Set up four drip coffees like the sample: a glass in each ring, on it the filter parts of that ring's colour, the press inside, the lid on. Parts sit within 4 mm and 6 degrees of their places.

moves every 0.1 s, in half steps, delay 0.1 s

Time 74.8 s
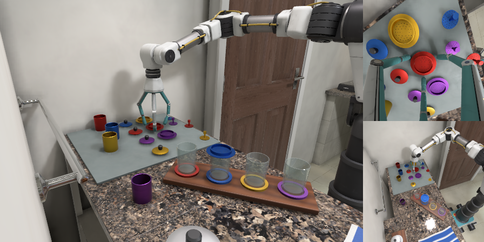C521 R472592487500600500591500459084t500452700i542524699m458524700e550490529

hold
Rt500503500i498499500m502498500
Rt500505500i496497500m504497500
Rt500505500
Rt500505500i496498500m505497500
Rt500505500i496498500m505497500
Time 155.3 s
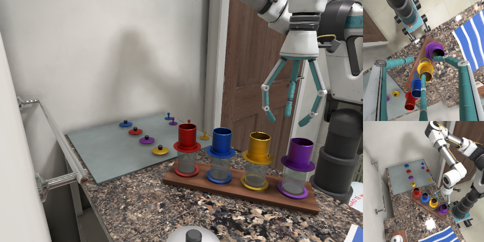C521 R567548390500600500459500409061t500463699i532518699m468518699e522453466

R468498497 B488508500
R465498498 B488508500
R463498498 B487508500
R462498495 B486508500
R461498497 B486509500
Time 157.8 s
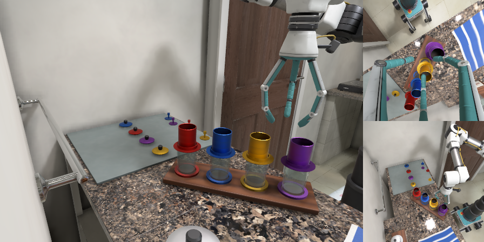C521 R566548389500600500459500409061t500463699i532518699m468518699e557460479

R492498500 B497502500
B498501500
R499498498
R501498498
hold
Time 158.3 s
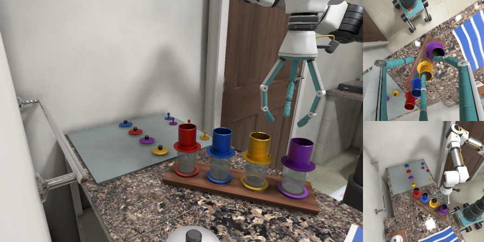C521 R566549389500600500459500409061t500463699i532518699m468518699e559460480

hold
R497502510i499500500m501500500
R491506524t500506500i494497500m506497500
R475514551t500511500i490494500m510494500
R461522576t500511500i490494500m510494500
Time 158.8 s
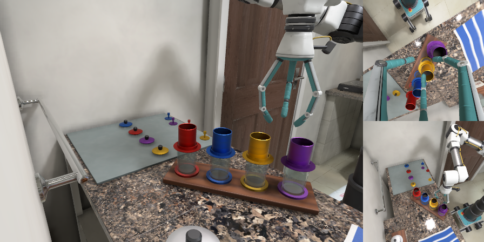C521 R564549392500600500459500409054t500467699i529517699m471517700e558461481

R448528600t500511500i490494500m510494500e500532600
R442534614t500502499i497498499m503498499e507534614
R438536622t500507498i491495497m509495497e513538620
R435538623t500503500i497498500m503498500e519544622
R435538625t500502501e524548617
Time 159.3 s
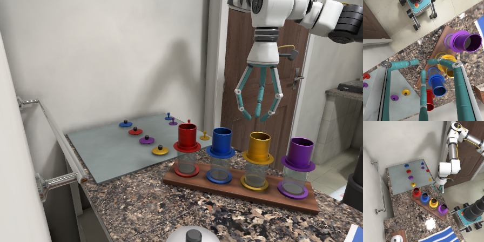C521 R553556413500600500459500409024t500480698i515509698m485509698e559467501

R435538625t500501502e529546608
R435538625t500503500i495497499m505497499e535544604
R435538625t500501500i500500501m500500501
R435538625i501501501m499501501
R435538625
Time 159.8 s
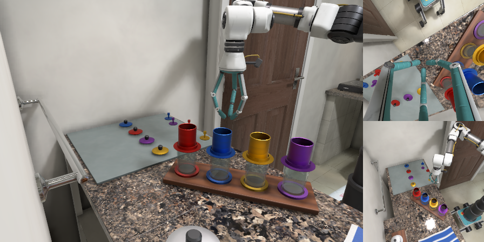C521 R538564439500600499459500409020t500483699i514508699m486508699e565476524

R435538625
R435538625
R435538625
R435536625
R435536625
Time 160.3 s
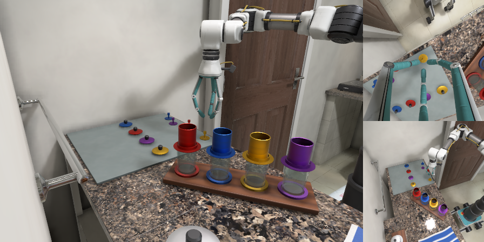C521 R524573465500600499459500409023t500482699i515509700m485509700e574485540

R435536623
R440534614
R448530602
R463522577
R475514551
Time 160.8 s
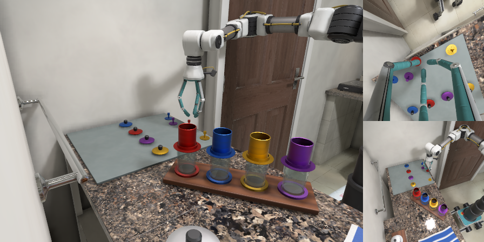C521 R511580489500600500459500409023t500482699i515509700m485509700e581490547

R488504528
R497500512
hold
hold
hold
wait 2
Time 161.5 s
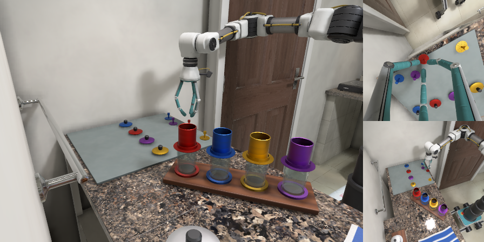C521 R509582494500600500459500409023t500482699i515509700m485509700e582491549

hold
R505496497
hold
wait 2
R502508499e493494494
R502518501
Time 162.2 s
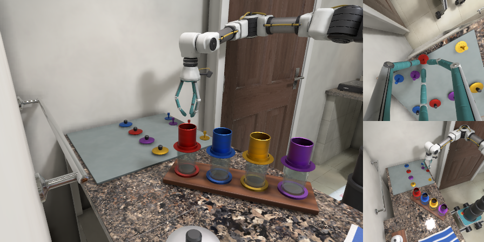C521 R509582494500600500459500409023t500482699i515509700m485509700e582491549

R502526501
R502528499
R504522499
R502514499
R502506499
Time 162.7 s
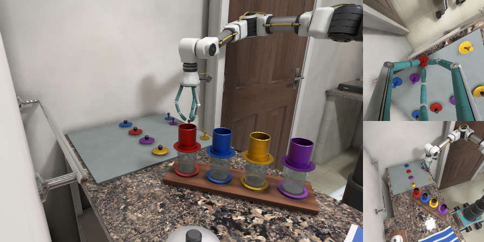C521 R509587494500600500459500409023t500482699i515509700m485509700e581491548

hold
hold
hold
Rt500502501i497498500m503498500
Rt500504501i495497500m505497500
Rt500505500m505497500
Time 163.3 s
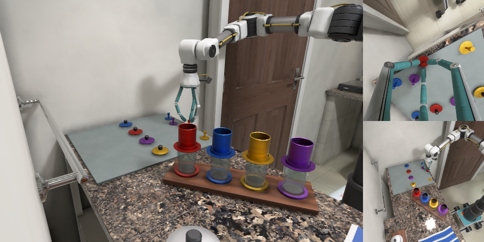C521 R509588494500600500459500409020t500483700i514508700m486508700e580491547

Rt500506500i495497500m505497500
Rt500506500i495497500m505497500
Rt500506500i495497500m505497500
Rt500504498i495497498m505497498
Rt500508496i490494495m510494495
Rt500511495i485491493m515491493
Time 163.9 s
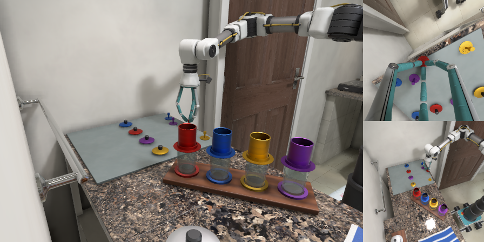C521 R509588494500600500459500409009t500489701i509505701m491505701e580491547

Rm515491493
R504494499t500511496
R504484499
R504472495
R502454471
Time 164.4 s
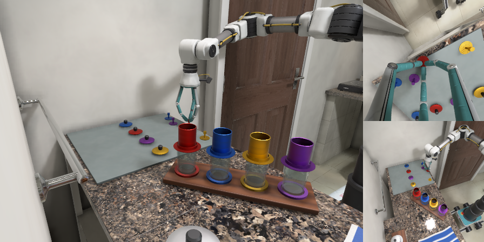C521 R509588494500600500459500409007t500490699i508505700m492505700e581491547

R500438442
R499430410
R499426387
R501428375
R500430371e446462422
